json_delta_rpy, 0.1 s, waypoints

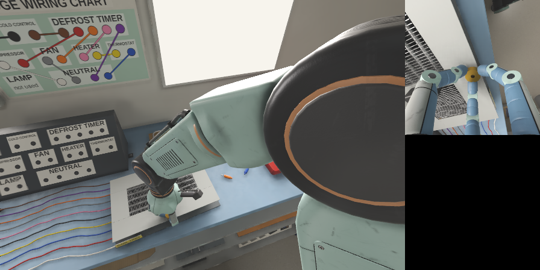R 312 211 72, 0 1 -100, -69 73 1, 20, tips 0 -18 147, 15 9 147, -15 9 147. Base. Camera 55 185 633, 69 -22 -69, -30 -95 0

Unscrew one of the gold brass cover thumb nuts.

{"arm": {"position": {"x": 0.4, "y": 0.3, "z": 0.1}, "rotation": {"roll": -0.5, "pitch": -0.3, "yaw": 29.5}, "grip": 0.04, "thumb": {"thumb_x": 0.0, "thumb_y": 9.9, "thumb_z": -4.1}, "index": {"index_x": -11.7, "index_y": -6.7, "index_z": -6.2}, "middle": {"middle_x": 12.9, "middle_y": -7.5, "middle_z": -6.9}}, "base": {"forward": -0.4, "left": 0.6, "turn_left": 0.0}}
